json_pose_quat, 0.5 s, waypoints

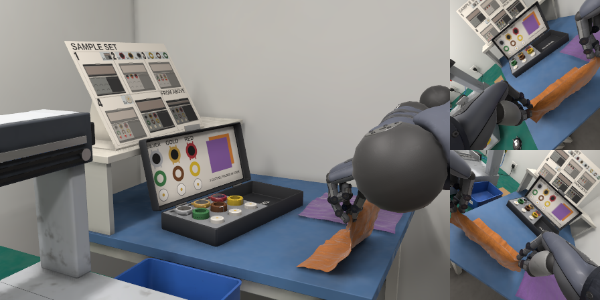R 510 -20 138, 1 8 -100, 93 37 4, 0, tips 15 41 125, 25 51 126, 3 46 125, -10 43 56, -22 42 51. L 465 178 130, 5 -7 -100, -100 -9 -4, 0, tips 16 -41 125, 25 -52 126, 2 -47 126, -10 -43 56, -22 -42 51. Base. Camera 27 961 432, 69 -70 -20, -71 -70 0
{"right": {"position": [0.510, -0.020, 0.138], "rotation": [0.019, -0.561, -0.827, -0.035], "gripper": 0.000, "thumb": [0.015, 0.041, 0.125], "index": [0.025, 0.051, 0.126], "middle": [0.003, 0.046, 0.125], "ring": [-0.010, 0.043, 0.056], "little": [-0.022, 0.042, 0.051]}, "left": {"position": [0.465, 0.178, 0.130], "rotation": [0.009, 0.736, -0.676, 0.041], "gripper": 0.000, "thumb": [0.016, -0.041, 0.125], "index": [0.025, -0.052, 0.126], "middle": [0.002, -0.047, 0.126], "ring": [-0.010, -0.043, 0.056], "little": [-0.022, -0.042, 0.051]}, "base": [0.000, 0.000, 0.000]}

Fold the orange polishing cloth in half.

{"right": {"position": [0.488, -0.025, 0.100], "rotation": [-0.007, -0.570, -0.818, -0.072], "thumb": [0.017, 0.060, 0.117], "index": [0.021, 0.041, 0.122], "middle": [0.005, 0.038, 0.121], "little": [-0.021, 0.041, 0.051]}, "left": {"position": [0.447, 0.175, 0.092], "rotation": [-0.034, 0.727, -0.681, 0.078], "thumb": [0.017, -0.060, 0.118], "index": [0.022, -0.042, 0.122], "middle": [0.005, -0.038, 0.121], "little": [-0.021, -0.041, 0.052]}}
